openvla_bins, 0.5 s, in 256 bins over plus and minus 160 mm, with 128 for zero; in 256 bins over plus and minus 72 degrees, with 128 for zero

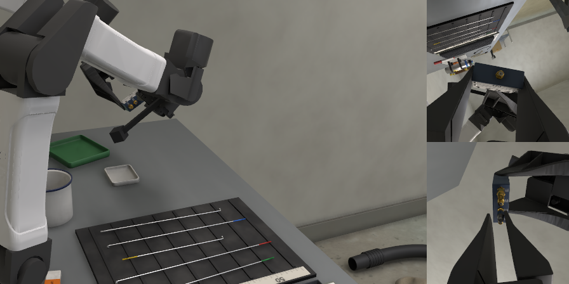R -139 -82 1076, -34 -14 93, -69 -64 -34, 17. L -171 -95 1138, 64 68 -36, 77 -61 20, 54. Camera 536, 5 -92 -40

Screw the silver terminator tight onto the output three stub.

128 126 127 163 142 33 58 128 128 128 128 128 128 151
